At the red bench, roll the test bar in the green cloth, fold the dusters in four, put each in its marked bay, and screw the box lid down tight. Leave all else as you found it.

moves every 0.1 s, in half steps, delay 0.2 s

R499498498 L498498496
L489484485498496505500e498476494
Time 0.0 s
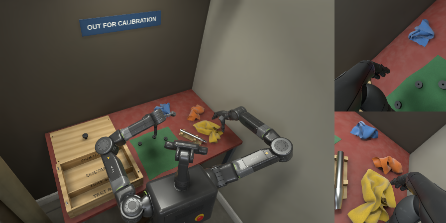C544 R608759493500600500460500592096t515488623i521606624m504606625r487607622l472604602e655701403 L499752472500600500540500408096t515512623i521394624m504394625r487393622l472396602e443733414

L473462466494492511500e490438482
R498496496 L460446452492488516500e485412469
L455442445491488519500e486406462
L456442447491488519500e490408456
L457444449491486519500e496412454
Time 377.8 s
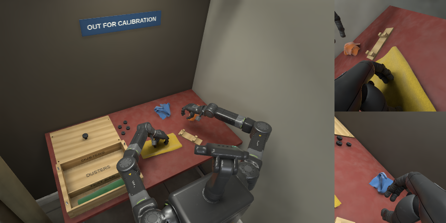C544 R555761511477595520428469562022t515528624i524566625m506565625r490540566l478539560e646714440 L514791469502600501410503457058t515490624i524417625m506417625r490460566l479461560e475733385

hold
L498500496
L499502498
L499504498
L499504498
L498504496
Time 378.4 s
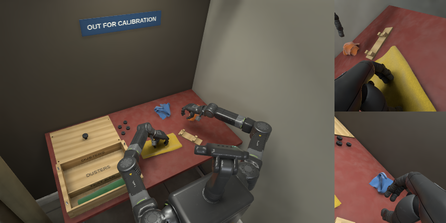C544 R555761511477595520428469562022t515528624i524566625m506565625r490540566l478539560e646714440 L515792469502600501410503457058t515490624i524417625m506417625r490460566l479461560e476733385

Lt500499500
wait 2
L498504496t500495500i500505500m500505500
hold
Lt500495500i500505500m500505500
Lt500495500i500505500m500505500
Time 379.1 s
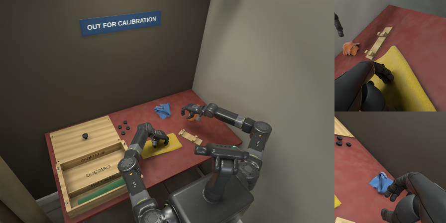C544 R555761511477595520428469562022t515528624i524566625m506565625r490540566l478539560e646714440 L515792469502600501410502457057t515490624i524418625m506418625r490460566l479461560e476733386

Lt500495500i500505500m500505500
Lt500495500i500505500m500505500
Lt500495500i500505500m500505500
Lt500495500i500505500m500505500
Lt500495500i500506500m500505500
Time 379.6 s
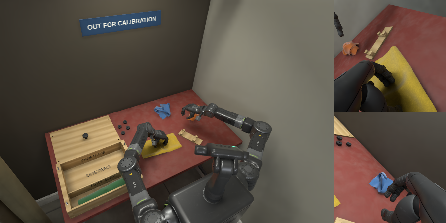C544 R555761511477595520428469562022t515528624i524566625m506565625r490540566l478539560e646714440 L514792469502600501410502457045t515487624i524426625m506426625r490460566l479461560e476733386

Lt501495500i500506500m500505500
Lt501495500i500506500m500505500
Lt501494500i500506500m500505500
Li500506500m500505500
Lt500494500i500506500m500505500
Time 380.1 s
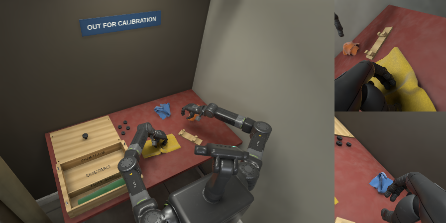C544 R555761511477595520428469562022t515528624i524566625m506565625r490540566l478539560e646714440 L515792469502600501410502457033t514483624i524435626m506434625r490460566l479461560e476733386

Lt500494500i500506500m500505500
L498506496t500494500i500507500m500505500
Lt501494500i500507499m500505500
Lt501494500i500507499m500505500
L498504494t501493500i500507499m500505500
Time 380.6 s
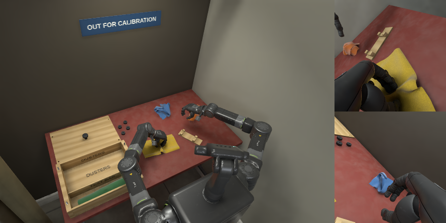C544 R555761511477595520428469562022t515528624i524566625m506565625r490540566l478539560e646714440 L515792469502600502410503457019t514476624i524443626m506442625r490460566l479461560e476733386

Lt501493500m500505500
L500504496t501493500i499504499m500505500
Lt500492500m500505500
Lt500492499
Lt501491498i499503499m500503498
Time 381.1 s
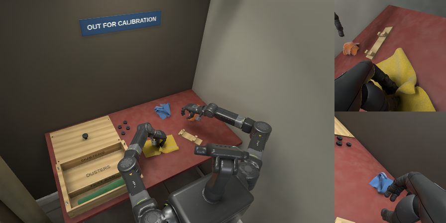C544 R555761511477595520428469562022t515528624i524566625m506565625r490540566l478539560e646714440 L514792469502600501410502457005t515470625i524452625m506450626r490460566l479461560e476733386

Lt502485495i498506497m499507496r500500498l500500498
Lt502479493i497509496m499510495r500500497l501500497
Lt502479493m499510495r500500497
Lr500500497l501499497
Lr500500497
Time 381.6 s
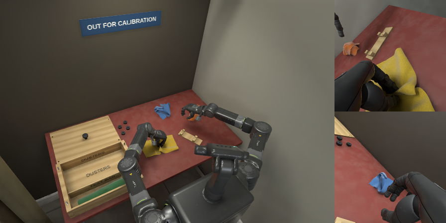C544 R555761511477595520428469562022t515528624i524566625m506565625r490540566l478539560e646714440 L515792469502600502410503457000t515467625i524453625m507451626r490460564l479461558e476733386

Lr500500497l500500498
Lr500500497l500500498
Ll500500498
L498506494r500499497l500499498
Ll500499498
hold
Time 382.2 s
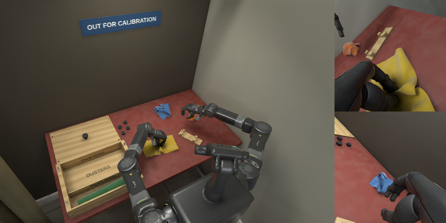C544 R555761511477595520428469562022t515528624i524566625m506565625r490540566l478539560e646714440 L515792469502600502410503457000t515467625i524453625m508451626r491460559l479460553e476733386

Lr499499499l500499499
hold
Lr499499499l500499499
Lr500499499
L498504496r500498499
hold
hold
L498506494
hold
L498504494
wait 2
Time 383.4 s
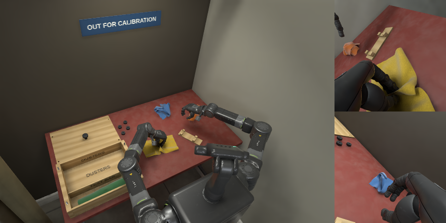C544 R555761511477595520428469562022t515528624i524566625m506565625r490540566l478539560e646714440 L515792469502600502410503457000t515467625i524453625m508451626r490457556l478458551e476733386

L498506494
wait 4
L498492496
L498484496
L498478496
L498474496e493482503
L500472496
L498472496
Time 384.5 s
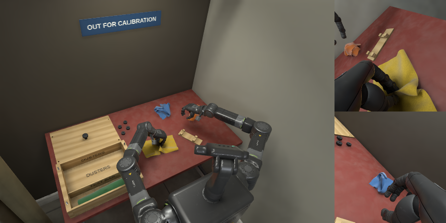C544 R555761511477595520428469562022t515528624i524566625m506565625r490540566l478539560e646714440 L514789469502600501410503457000t515466625i524453625m508451626r490457556l478458551e475732385

L498474496
L499474498
L501474497
L501474497
L498482496
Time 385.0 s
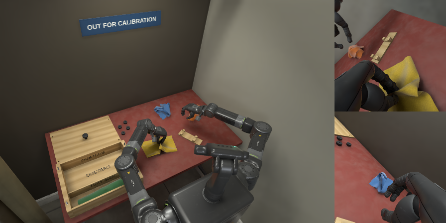C544 R555761511477595520428469562022t515528624i524566625m506565625r490540566l478539560e646714440 L514783469502600501410503457000t515466625i524453625m508451626r490457556l478458551e473728386

hold
hold
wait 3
L501482497
L499466498
L499456498
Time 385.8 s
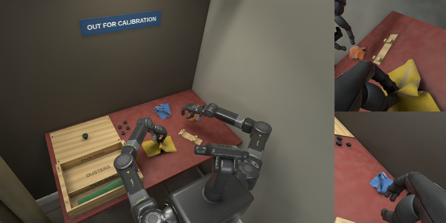C544 R555761511477595520428469562022t515528624i524566625m506565625r490540566l478539560e646714440 L514780469502600501410503457000t515466625i524453625m508451626r490457556l478458551e472727386

L498460496
L498458496
L498458496
L498458496
L498458496
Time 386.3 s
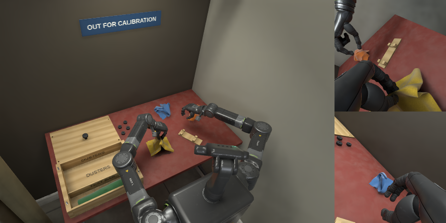C544 R555761511477595520428469562022t515528624i524566625m506565625r490540566l478539560e646714440 L514771469502600502410503457000t515466625i524453625m508451626r490457556l478458551e470723386

L498460496e500472504
L498460494
L497458493
L497458493498498501500
L497458493
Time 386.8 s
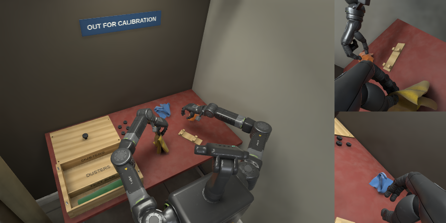C544 R555761511477595520428469562022t515528624i524566625m506565625r490540566l478539560e646713440 L514761469502600502410503457000t515466625i524453625m508451626r490457556l478458551e469717386

L496460491498496501500
L494460490501496502500
L494460490501496502500
L494460490500496500500
L494460490498496501500
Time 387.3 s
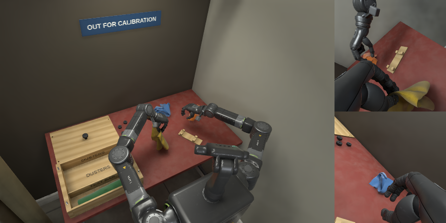C544 R555761511477595520428469562022t515528624i524566625m506565625r490540566l478539560e646713440 L513751467501600501411501455000t515466625i524453625m508451626r490457556l478458551e467712385

L494460490498496501500
L494462490499496503500
L494476492
L498488494500500500500
hold
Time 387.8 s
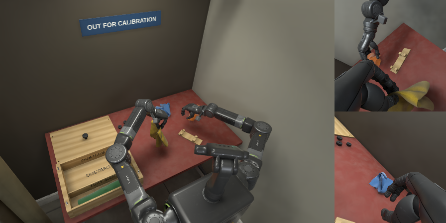C544 R555761511477595520428469562022t515528624i524566625m506565625r490540566l478539560e646713440 L512741465500600500413500451000t515466625i524453625m508451626r490457556l478458551e465707384

hold
hold
hold
hold
hold
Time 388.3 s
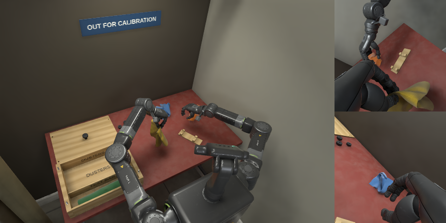C544 R555761511477595520428469562022t515528624i524566625m506565625r490540566l478539560e646713440 L511740465500600500413500451000t515466625i524453625m508451626r490457556l478458551e465706384

hold
hold
hold
hold
hold
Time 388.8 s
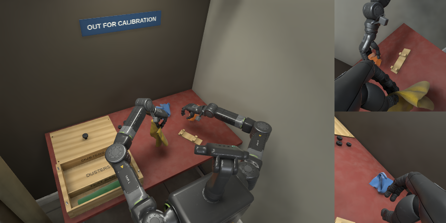C544 R555761511477595520428469562022t515528624i524566625m506565625r490540566l478539560e646713440 L512740465500600500413500451000t515466625i524453625m508451626r490457556l478458551e465706384

hold
hold
L473490483e478490483
L449480467500498500500e457490470
L433476459e450496463
L436476457e455494465
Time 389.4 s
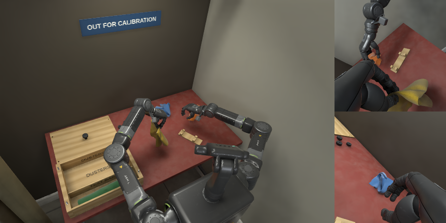C544 R555762511477595520428469562022t515528624i524566625m506565625r490540566l478539560e646714440 L508739464500600500413500451000t515466625i524453625m508451626r490457556l478458551e463705383

L437480459
L438482461500500500500
L436482462500498500500
L435488460499498503500
L435492460
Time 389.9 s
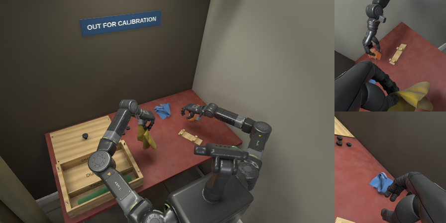C544 R555761511477595520428469562022t515528624i524566625m506565625r490540566l478539560e646714440 L492734454500600500413500450000t515466625i524453625m508451626r490457556l478458551e450704373

L433494459499500503500
L435496460e471496462
L435496460496500502500
L434496461497500503500
L434500461
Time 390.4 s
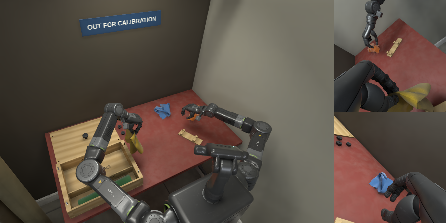C544 R555761511477595520428469562022t515528624i524566625m506565625r490540566l478539560e646714440 L475733444498600500414498450000t515466625i524453625m508451626r490457556l478458551e441705363

L434498461499500503500
L435498460497500503500
L435498460
L435500460499500503500e483494470
L433498459499500503500
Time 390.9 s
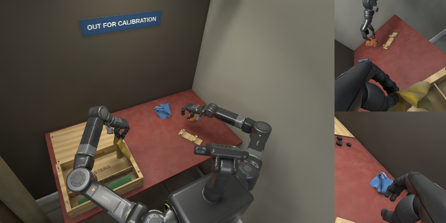C544 R555761511477595520428469562022t515528624i524566625m506565625r490540566l478539560e646713440 L458733434496600498414495450000t515466625i524453625m508451626r490457556l478458551e435705353

L434498461497500503500
L435498460
L436502462499500503500
L435506460499500503500
L436510462497500503500
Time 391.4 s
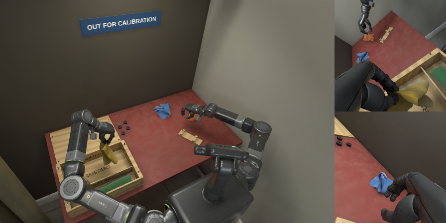C544 R555761511477595520428469562022t515528624i524566625m506565625r490540566l478539560e646713440 L441733424494600496414493450000t515466625i524453625m508451626r490457556l478458551e431705345

L436514462497500503500e493498479
L439518463e493496479
L439520463499500503500
L439522463500500504500
L441524462
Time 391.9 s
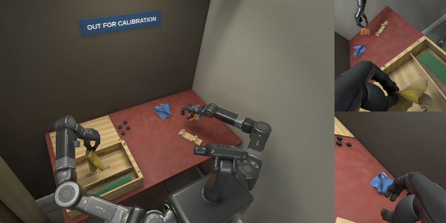C544 R555761511477595520428469562022t515528624i524566625m506565625r490540566l478539560e646714440 L424737415492600495414490450000t515466625i524453625m508451626r490457556l478458551e429705339

L441524464499500503500
L440524465497500503500
L440526465
L444530465
L449536467499500503500
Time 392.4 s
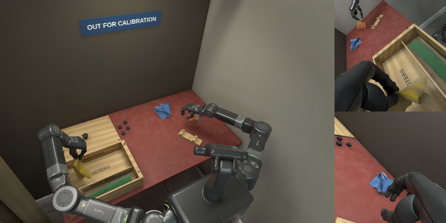C544 R555761511477595520428469562022t515528624i524566625m506565625r490540566l478539560e646714440 L408744406489599494414487450000t515466625i524453625m508451626r490457556l478458551e428707336

L464548476
L482556488
L496540495
L499514498
hold
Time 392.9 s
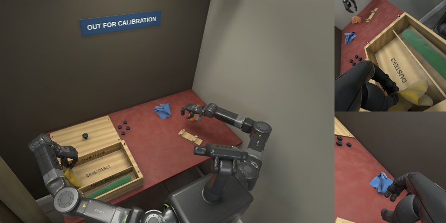C544 R555761511477595520428469562022t515528624i524566625m506565625r490540566l478539560e646714440 L398756400488599493414486450000t515466625i524453625m508451626r490457556l478458551e428711336

hold
hold
hold
hold
L504498498
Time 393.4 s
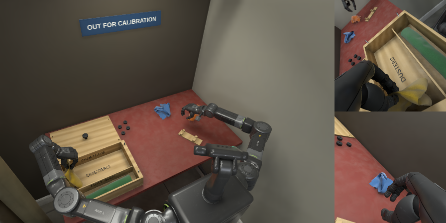C544 R555761511477595520428469562022t515528624i524566625m506565625r490540566l478539560e646714440 L398757400488599493414486450000t515466625i524453625m508451626r490457556l478458551e428712336

hold
hold
hold
hold
hold
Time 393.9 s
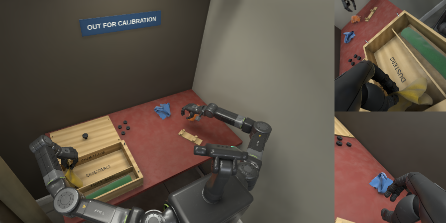C544 R555761511477595520428469562022t515528624i524566625m506565625r490540566l478539560e646714440 L398757400488599493414486450000t515466625i524453625m508451626r490457556l478458551e428712335

hold
hold
hold
hold
hold
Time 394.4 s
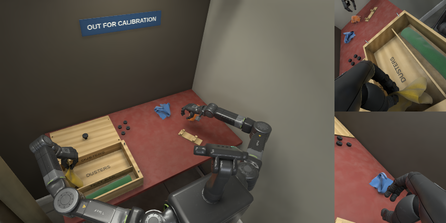C544 R555761511477595520428469562022t515528624i524566625m506565625r490540566l478539560e646714440 L398757400488599493414486450000t515466625i524453625m508451626r490457556l478458551e428712335

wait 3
L502502499
L502508499
L502514499499500503500
L502514499
L503514501
L505516502e501502502
L510518504499502503500
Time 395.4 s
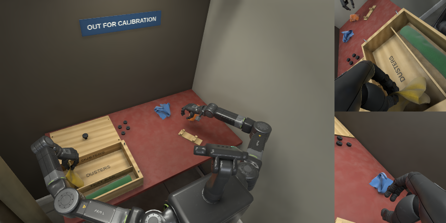C544 R555761511477595520428469562022t515528624i524566625m506565625r490540566l478539560e646714440 L398759401487599493415485450000t515466625i524453625m508451626r490457556l478458551e428713335

L513516505498502505500
L518518507498500505500
L521518509498500505500
L524520510497500503500
L524522511497500503500
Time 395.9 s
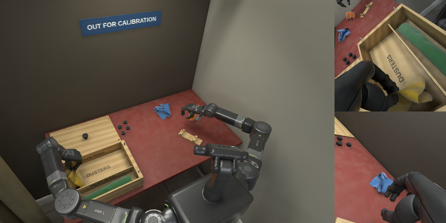C544 R555761511477595520428469562022t515528624i524566625m506565625r490540566l478539560e646713440 L401764402484598491415482451000t515466625i524453625m508451626r490457556l478458551e428714335

L527524513498500505500
L527526513
L524528511499500503500
L525528513499500503500
L525528513498500505500
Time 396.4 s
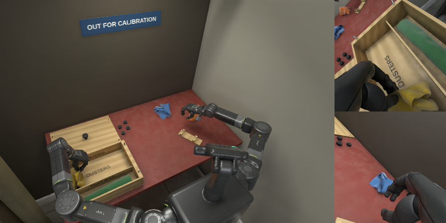C544 R555761511477595520428469562022t515528624i524566625m506565625r490540566l478539560e646713440 L407771406481597489415478452000t515466625i524453625m508451626r490457556l478458551e428717334

L524528511
L524526510498500505500
L524524510e501504508
L521522509497500503500
L519520509499500503500
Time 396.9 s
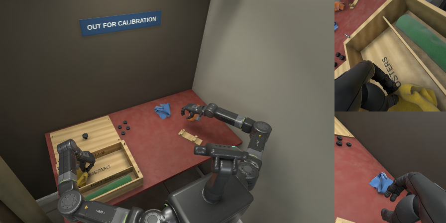C544 R555761511477595520428469562022t515528624i524566625m506565625r490540566l478539560e646713440 L413779409477597487416474452000t515466625i524453625m508451626r490457556l478458551e429721336

L519518509499500503500
L516516508500500504500
L515512505
L512510503499500503500
L507506501
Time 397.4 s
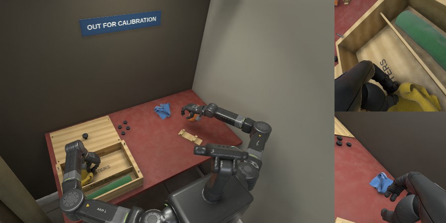C544 R555761511477595520428469562022t515528624i524566625m506565625r490540566l478539560e646714440 L417784412474596485417470452000t515466625i524453625m508451626r490457556l478458551e430722338

hold
hold
hold
L502498499t501482494i497506497m497507495r500500501l500500501
Lt501492497i499496500m498497498r500501502l500500503
L504496500t500503499i501486501m499485500r500501505l501502506
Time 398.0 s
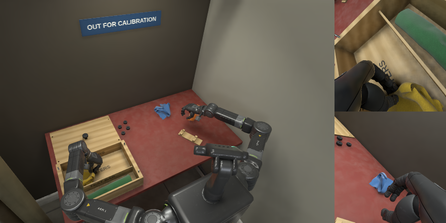C544 R555761511477595520428469562022t515528624i524566625m506565625r490540566l478539560e646714440 L419786413473595485418469453000t515466625i524453625m508451626r490457556l478458551e430723338

L504496500t500508500i501484501m500483500r500502505l501502507
L507496501t500511501i500483500m500485500
L508494503t500506501i499491500m500493500r500500502l500501503
L510492504m500498500r500500502
L514490507i499500500r500500502
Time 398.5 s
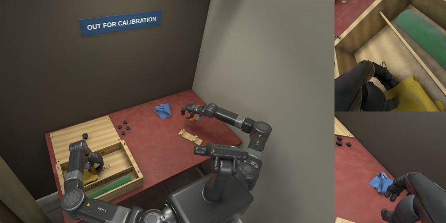C544 R555761511477595520428469562022t515528624i524566625m506565625r490540566l478539560e646714440 L420786413473595485418469453024t515473624i525434625m506433625r490459562l479460558e430723338

L518490507r500500502
L521486509r500500502
L522482510
L522476510r500501501
L518470507r500501501
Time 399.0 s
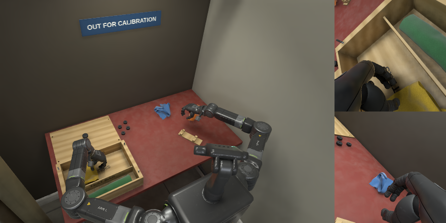C544 R555761511477595520428469562022t515528624i524566625m506565625r490540566l478539560e646714440 L424783416473595485418469453027t515474625i523432625m506432625r490459565l478461559e430722339

L513464505500498500500
L500460500504492494500
L490460496507486491500
L482460493510482487500e491486478
L482460493510484487500e493488477
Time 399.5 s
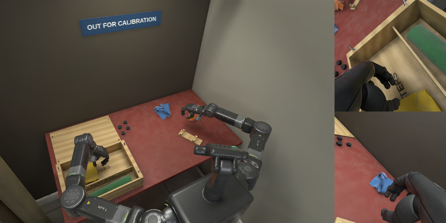C544 R555761511477595520428469562022t515528624i524566625m506565625r490540566l478539560e646714440 L427775418476596486419472449026t515474625i523432625m506432625r490460566l478461559e430720340

L481460491510484487500e493488477
L484460494510482487500
L484460494510482487500
L486464493508484488500
L489476494506490493500
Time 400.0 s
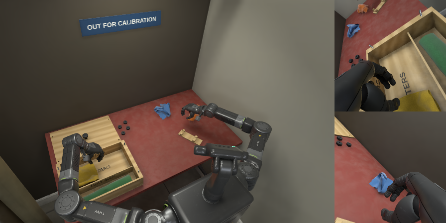C544 R555761511477595520428469562022t515528624i524566625m506565625r490540566l478539560e646713440 L423765416489599491425486435026t515474625i523432625m506432625r490460566l478461559e428717334

L497490497503496497500
hold
hold
hold
L493500488502500499500
L484504478505500496500
